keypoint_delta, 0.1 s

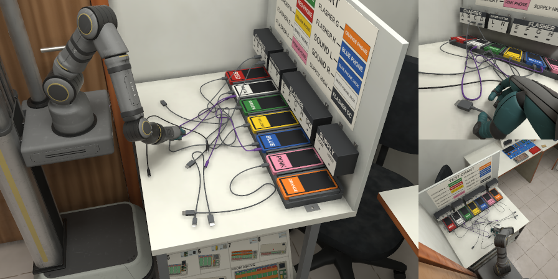R -141 935 1104, -14 84 53, 97 0 25, 16, tips 14 20 91, 14 59 91, 5 37 62. Base. Camera 1760, -1 65 76, 100 1 0

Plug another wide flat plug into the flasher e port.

R498501504501500501501500501t499500500i500500500m500500500
